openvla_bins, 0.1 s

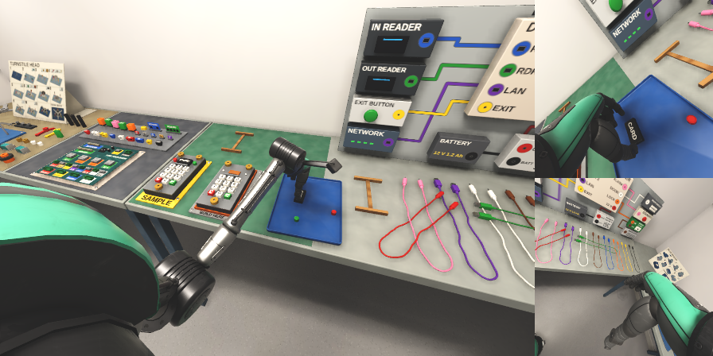R 482 149 22, 2 77 64, 79 -40 46, 96, tips 15 -12 123, 21 106 124, 4 106 125, -13 107 122, -28 104 102. L 105 30 677, 5 75 66, -35 63 -69, 40, tips 15 -9 124, 15 -84 126, 6 -44 74, -10 -40 66, -22 -39 59. Base. Camera 505, -3 -77 -64

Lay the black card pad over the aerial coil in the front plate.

128 128 128 128 128 128 255 128 128 128 128 128 128 128 128 128 128 128 128 128 128 128 128 130 130 128 129 129 106 128 128 128 128 128 128 128 128 128 128 128 128 128 128 128 128 128 128
